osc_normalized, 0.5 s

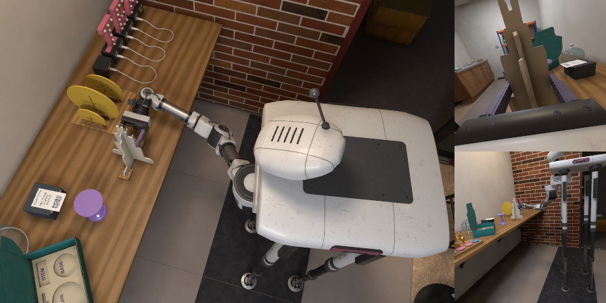R 743 -218 980, 18 98 0, 98 -18 0, 77. Base. Camera 339 424 2317, 0 -43 -90, -99 -9 5

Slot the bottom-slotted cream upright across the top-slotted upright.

[0.000, 0.000, -0.040, 0.000, 0.000, 0.000, -0.75, 0.000, 0.000, 0.000]
